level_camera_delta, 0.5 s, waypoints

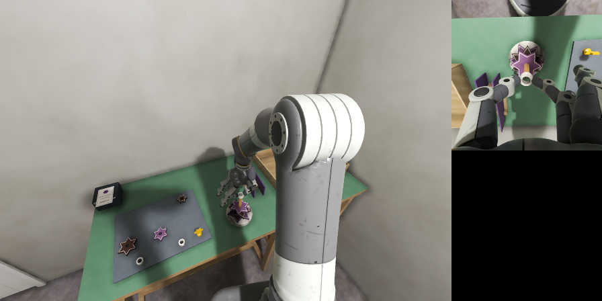R 70 674 514, 0 100 0, -95 0 -31, 21, tips 0 -24 176, 30 98 175, 0 20 177, -30 97 175. Base. Camera 854, 0 63 78, 100 0 0

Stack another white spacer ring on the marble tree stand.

R500530500499498500485t500505499i500500500m500493498r500500500 B501500500
